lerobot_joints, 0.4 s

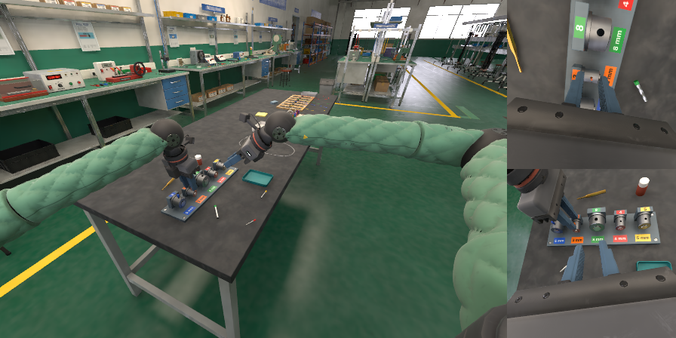R joints 91 66 -88 124 -94 43 7, 726 -199 147, 46 60 -65, 79 -61 0, 25. L joints 76 24 -72 102 75 -93 21, 767 -63 60, 12 -17 -98, -79 -61 0, 25. Torso joints 513. Camera 144 -38 494, 78 -33 -53, -39 -92 0
{"right_j1.pos": 90.7, "right_j2.pos": 66.3, "right_j3.pos": -87.7, "right_j4.pos": 123.8, "right_j5.pos": -94.2, "right_j6.pos": 42.8, "right_j7.pos": 7.4, "right_grip.pos": 23, "left_j1.pos": 76.4, "left_j2.pos": 24.2, "left_j3.pos": -72.2, "left_j4.pos": 101.9, "left_j5.pos": 75.3, "left_j6.pos": -92.7, "left_j7.pos": 21.4, "left_grip.pos": 22, "t1.pos": 513.3}

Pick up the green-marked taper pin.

{"right_j1.pos": 90.8, "right_j2.pos": 65.7, "right_j3.pos": -88.2, "right_j4.pos": 125.5, "right_j5.pos": -100.2, "right_j6.pos": 44.7, "right_j7.pos": 15.9, "right_grip.pos": 23, "left_j1.pos": 76.0, "left_j2.pos": 24.3, "left_j3.pos": -70.3, "left_j4.pos": 101.3, "left_j5.pos": 77.7, "left_j6.pos": -92.6, "left_j7.pos": 23.3, "left_grip.pos": 22, "t1.pos": 513.1}
